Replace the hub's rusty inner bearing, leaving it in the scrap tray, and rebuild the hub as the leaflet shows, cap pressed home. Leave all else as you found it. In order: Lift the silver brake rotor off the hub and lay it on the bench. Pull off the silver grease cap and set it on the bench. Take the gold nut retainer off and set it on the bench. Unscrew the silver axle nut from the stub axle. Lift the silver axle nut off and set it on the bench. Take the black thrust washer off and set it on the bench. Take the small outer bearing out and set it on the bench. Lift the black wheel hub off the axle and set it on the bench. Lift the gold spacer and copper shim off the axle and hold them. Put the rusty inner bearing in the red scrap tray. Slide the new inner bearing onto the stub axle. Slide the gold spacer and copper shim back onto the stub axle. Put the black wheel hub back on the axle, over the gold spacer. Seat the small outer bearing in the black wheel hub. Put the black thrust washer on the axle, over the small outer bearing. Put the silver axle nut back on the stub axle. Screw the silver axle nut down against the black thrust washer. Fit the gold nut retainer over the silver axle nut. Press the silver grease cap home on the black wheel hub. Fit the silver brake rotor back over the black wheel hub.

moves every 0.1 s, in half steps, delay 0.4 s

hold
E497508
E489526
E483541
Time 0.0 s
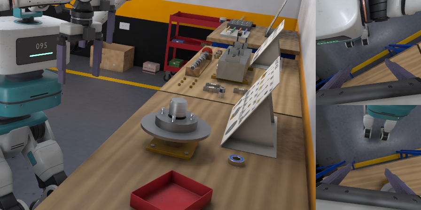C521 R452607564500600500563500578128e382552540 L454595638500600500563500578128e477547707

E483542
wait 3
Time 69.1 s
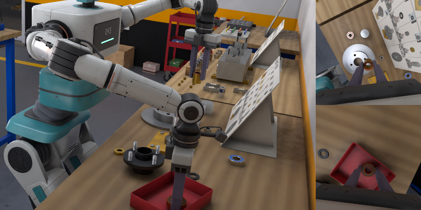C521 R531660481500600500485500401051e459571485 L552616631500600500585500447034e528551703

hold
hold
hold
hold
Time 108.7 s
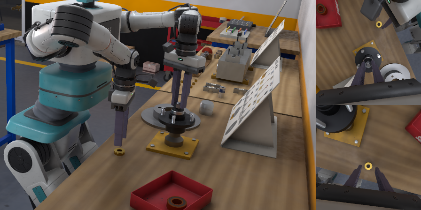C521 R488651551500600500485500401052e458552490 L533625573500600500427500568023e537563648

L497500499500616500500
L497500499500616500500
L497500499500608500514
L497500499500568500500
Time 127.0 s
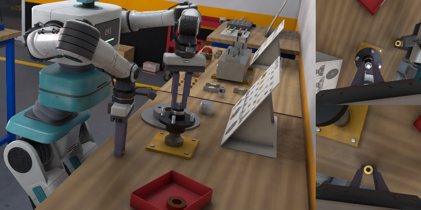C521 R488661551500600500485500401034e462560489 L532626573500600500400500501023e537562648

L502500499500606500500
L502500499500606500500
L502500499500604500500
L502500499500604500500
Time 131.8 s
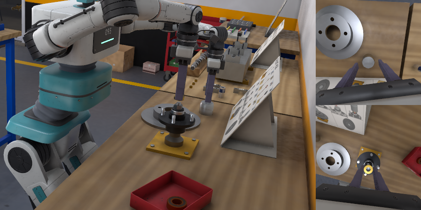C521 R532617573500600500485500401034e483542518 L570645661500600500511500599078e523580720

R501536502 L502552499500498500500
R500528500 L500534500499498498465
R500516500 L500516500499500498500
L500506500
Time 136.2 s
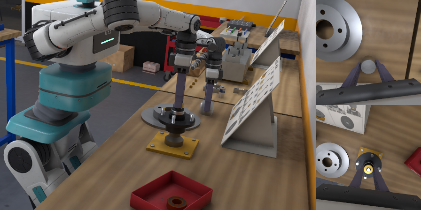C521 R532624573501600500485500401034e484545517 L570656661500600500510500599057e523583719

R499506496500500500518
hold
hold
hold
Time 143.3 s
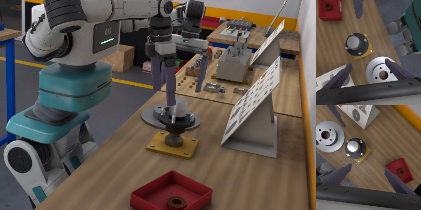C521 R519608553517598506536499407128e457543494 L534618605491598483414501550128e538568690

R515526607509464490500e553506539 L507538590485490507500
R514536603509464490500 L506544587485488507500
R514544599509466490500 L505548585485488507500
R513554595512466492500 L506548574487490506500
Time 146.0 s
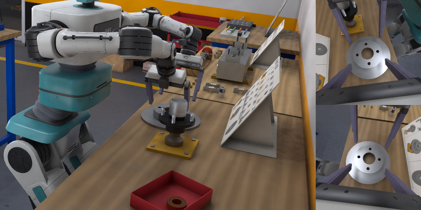C521 R528644622515588544595500468128e494565522 L537644647485588456405500532128e502581737

R506510517 L494508483
R507500521e508494523 L494500481
R509500527502500499490 L492500475498500501490e513496494
R510500528504500499490 L491500473496500501490e512498492
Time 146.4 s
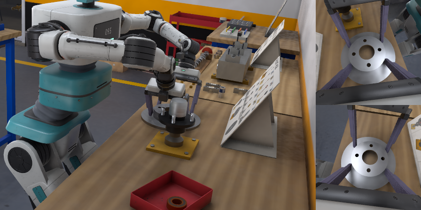C521 R529657624515588544595500468128e497572526 L536657645484588456405499532128e504584736

R510500528506500498490 L491500473494500502490
hold
hold
hold
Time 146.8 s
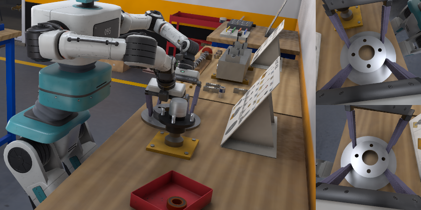C521 R529657625514590542595500468128e498572529 L535657644485590458405500532128e506584735

R510498528 L491498473
R510480528 L491482473
R510456528 L491460473
R510418528 L491422473
R509384527 L490390472
R508372525 L490380470
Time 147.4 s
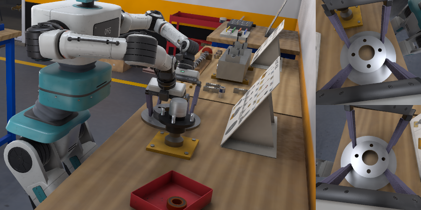C521 R529657625514590541595500468128e498571530 L535657644486590459405500532128e506584734

R508372525 L489384468
R509372520 L490386463
R508372512 L488386453
R509378495e487480485 L488392439e537474473
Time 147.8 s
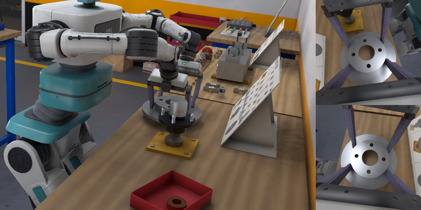C521 R529644624512591539595501468128e497563529 L536642644485591460405499532127e506581735

R508388480e468472456 L489402424
R508404461e457470441 L489418405
R507420447 L488434388
R508440436 L488454377
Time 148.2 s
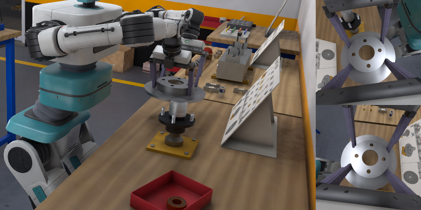C521 R529622621512592538595501467128e493555525 L536621641486591461405499532126e512577730

R509458432 L489468373
R508468430 L486478372
R506472429 L486482370485500501500
R506474429514498491500 L486482370e537484416
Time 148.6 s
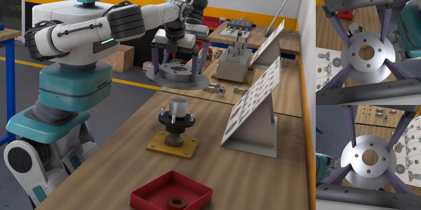C521 R529609605512592538595501467128e484552512 L536607625486591461405498531126e525571716

R506476430 L486484372
R507490439 L487496380
R506506449 L486512391
R506516479 L486520420
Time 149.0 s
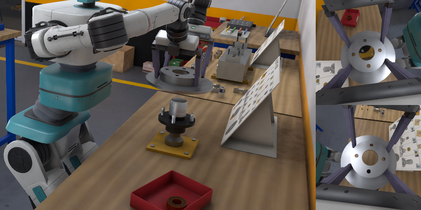C521 R530608583512591539595501468128e473557498 L536607603486591462405498531126e535567697

R507514508e485518486 L485518450
R505498528 L485502469
hold
R506474530515498493500 L486478471
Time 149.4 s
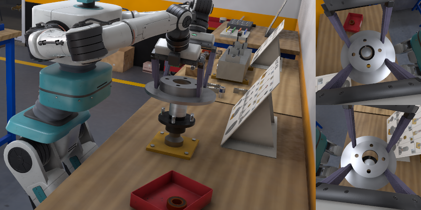C521 R530611566512591539595501468128e466562491 L536610586486591462405499531126e539567685

hold
hold
R505492534 L485496475
R502510537 L482516479
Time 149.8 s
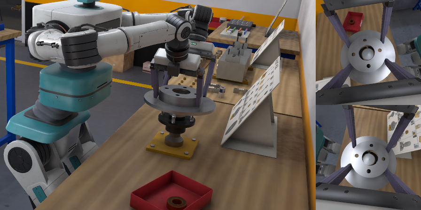C521 R530616563512591539595501468128e464564489 L536616583486591461405499531126e540569683

R501530535 L483536476
R505536532 L485542473
R506534532 L487540473
R507528534 L487532475
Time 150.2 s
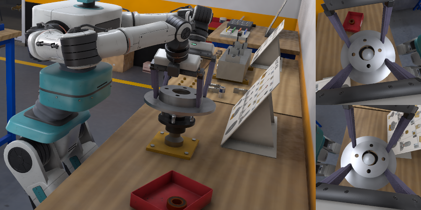C521 R530619563513591539595500468128e464566489 L536618583486591461405499531126e540571684

R506516532 L487520473
R506504532 L487508473
R506490532 L487494473
hold
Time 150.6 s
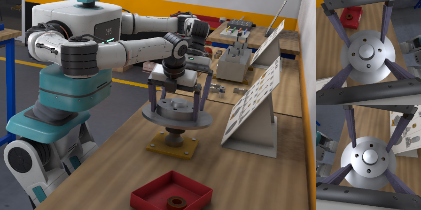C521 R529631564512591539595501468128e464571488 L536631583486591461405499531126e540578685

hold
R509482533 L489484474
R509490533e500500500 L489492472
R508496531e500502500 L489498472e499506504
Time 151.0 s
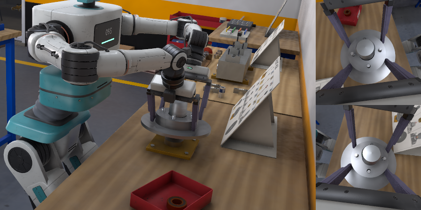C521 R529637564512591539595501468128e464573488 L536637583486591461405499531126e540580685

R506494532513498494510e503510501 L487502475486502503510
R507498527 L490506476
R504502520 L492510484
R496498495 L499506509
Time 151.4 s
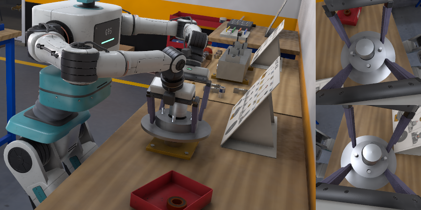C521 R529639564513591540595500468128e464573488 L536638583487591460405500531126e540580685

R487490468 L508498535
R478460446 L515466556
R474430441 L515432563
R468418441 L512418566
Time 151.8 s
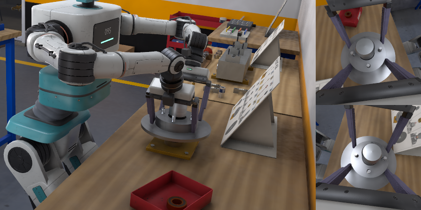C521 R529639563514589543595500469128e462575487 L536638584485589456405500531124e539581689

R458420438 L505420572
R445426438501500502500 L495424578
R438434441e428484486 L486432583
R437448451 L479448577
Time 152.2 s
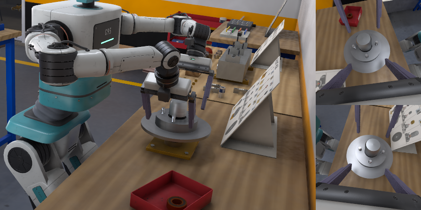C521 R525629553515588544595499469128e453573483 L539629595485588455405500531128e536579698

R443464462 L479464562
R467482477 L487482536
R489494491
hold
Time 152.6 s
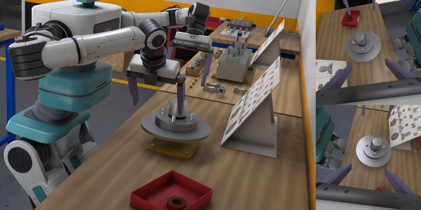C521 R513614540515588545595500468128e438570479 L537613612486588455405501531128e529574711

hold
hold
hold
hold
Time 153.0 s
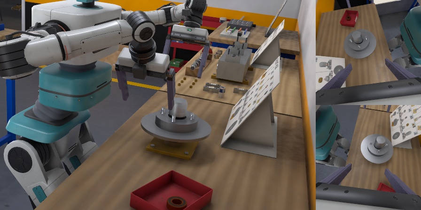C521 R507610536515588545595500469128e430570478 L535610618485588455405500532128e525573718

R498498501
hold
hold
hold
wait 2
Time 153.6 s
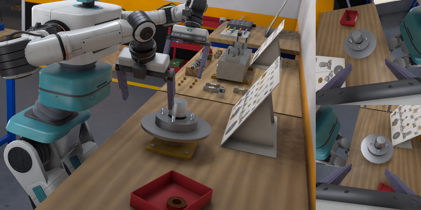C521 R507610536515588545595500469128e430570478 L535610618485588455405500532128e525573717

hold
hold
hold
hold
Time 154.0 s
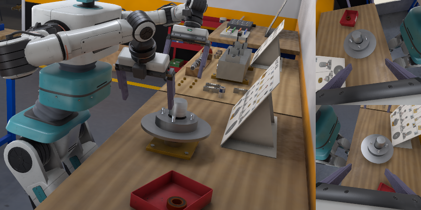C521 R507610536515588545595500469128e430570478 L535610618485588455405500532128e525573717

hold
hold
hold
hold
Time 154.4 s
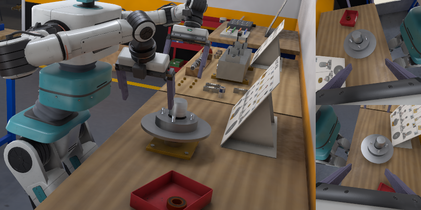C521 R507610536515588545595500469128e430570478 L535610618485588455405500532128e525573717

done
